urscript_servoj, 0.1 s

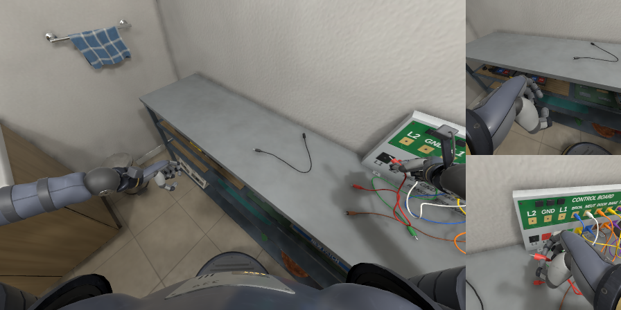R joints 83 113 -98 130 33 -59 128, 395 -538 178, 55 12 -83, 21 -98 0, 2, tips 18 35 107, 20 58 109, 7 45 62, -10 43 56, -22 42 51. L joints 74 78 -105 128 51 -20 69, 412 182 90, -10 -57 -82, -98 18 0, 13, tips 17 -27 107, 17 -67 107, 7 -44 74, -10 -40 66, -22 -39 60. Torso joints 752. Base. Head -2 52. Camera 125 -2 596, 62 -2 -79, -3 -100 0
servoj([1.4425, 1.9663, -1.7100, 2.2759, 0.5783, -1.0260, 2.2294]) # right
rq_move(251) # right
set_thumb([0.018, 0.035, 0.107]) # right
set_index([0.020, 0.058, 0.109]) # right
set_middle([0.007, 0.045, 0.062]) # right
set_ring([-0.010, 0.043, 0.056]) # right
set_little([-0.022, 0.042, 0.051]) # right
servoj([1.2866, 1.3670, -1.8334, 2.2343, 0.8925, -0.3493, 1.2050]) # left
rq_move(220) # left
set_thumb([0.017, -0.027, 0.107]) # left
set_index([0.017, -0.067, 0.107]) # left
set_middle([0.007, -0.044, 0.074]) # left
set_ring([-0.010, -0.040, 0.066]) # left
set_little([-0.022, -0.039, 0.060]) # left
set_torso([0.752])
set_base([0.000, 0.000, 0.0000])
set_head([-0.0334, 0.9034])

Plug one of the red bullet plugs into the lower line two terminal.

servoj([1.4492, 1.8932, -1.7182, 2.2487, 0.5600, -1.1890, 2.3720]) # right
rq_move(255) # right
set_thumb([0.019, 0.050, 0.098]) # right
set_index([0.021, 0.043, 0.099]) # right
set_ring([-0.010, 0.043, 0.055]) # right
set_little([-0.021, 0.042, 0.051]) # right
servoj([1.2868, 1.3667, -1.8337, 2.2335, 0.8940, -0.3488, 1.2037]) # left
rq_move(219) # left
set_index([0.018, -0.067, 0.107]) # left
set_little([-0.021, -0.039, 0.059]) # left
set_base([0.000, 0.000, -0.0001])
